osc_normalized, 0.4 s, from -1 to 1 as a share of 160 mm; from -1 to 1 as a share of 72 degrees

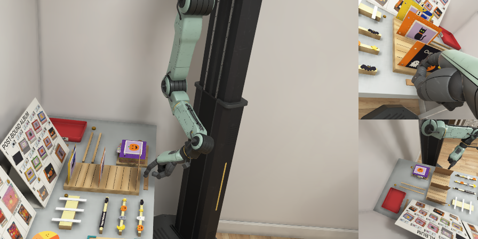R 204 121 71, 4 -4 -100, 51 -86 5, 0, tips 41 93 113, 37 132 145, 7 48 77, -13 46 71. Base. Camera 970 1265 1071, -51 -73 -46, -85 52 12

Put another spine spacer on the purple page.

[-0.043, -0.025, -0.169, -0.004, -0.004, 0.000, 1.00, 0.000, 0.000, 0.000, 0.000, 0.000, 0.000, 0.000, 0.000, 0.000, 0.000, 0.000, 0.000, 0.000, 0.000, 0.000]
